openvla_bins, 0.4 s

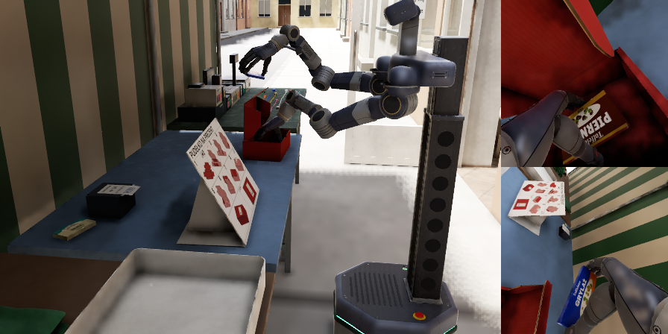R 12 -390 1932, -48 80 37, -57 3 -82, 96, tips 16 -21 118, 21 109 121, 4 109 124, -13 108 120, -28 103 103. L 86 -97 2094, 1 97 26, 100 -1 0, 96, tips 15 11 123, 21 -104 125, 4 -105 126, -12 -105 122, -28 -104 102. Base. Camera 1398, -1 -95 -31

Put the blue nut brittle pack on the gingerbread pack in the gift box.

128 128 128 128 128 128 255 128 128 128 128 128 128 128 128 128 128 128 128 128 128 128 128 94 116 128 128 128 255 128 128 128 128 128 128 128 128 128 128 128 128 128 128 128 128 128 128
